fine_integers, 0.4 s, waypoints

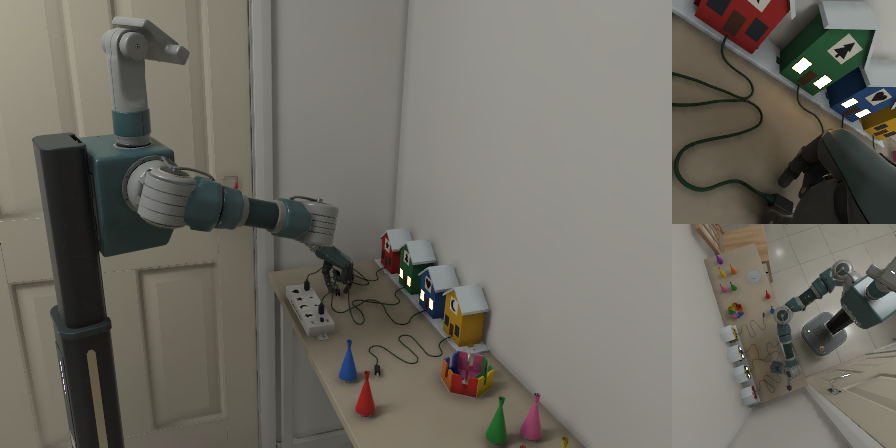R 590 8 15, -9 -11 -99, 79 -61 0, 15, tips 15 27 124, 15 69 125, 6 44 70, -9 39 62, -21 39 57. Base. Camera -304 -1276 829, 53 77 -37, 83 -56 3
58979,785,1514,27577,13503,-1986,1451,1511,2708,12427,1488,6873,12528,617,4445,6972,-948,3909,6227,-2114,3874,5704,0,0,0

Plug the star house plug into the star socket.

59082,804,1493,27013,13204,-3443,132,1593,3799,12228,1672,5947,12330,643,4357,7076,-1049,4027,6348,-2144,3988,5668,1,3,-1
